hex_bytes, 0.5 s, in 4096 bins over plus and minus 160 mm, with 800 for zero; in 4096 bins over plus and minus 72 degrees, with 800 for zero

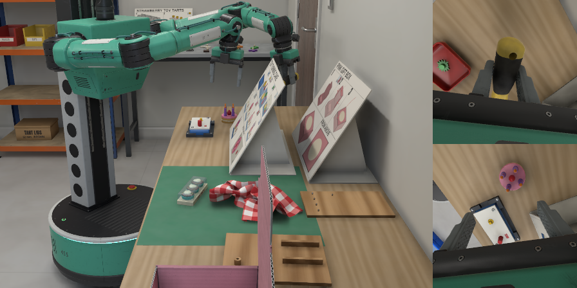R 30 420 1878, -8 99 6, 95 10 -29, 92. L 273 434 1941, 20 98 4, 61 -9 -79, 32. Base. Camera 582, 0 34 94, 100 1 0

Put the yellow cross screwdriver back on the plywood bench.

8788CAAA078A7B368529EAEC960A548EE75B38BFFF800800800
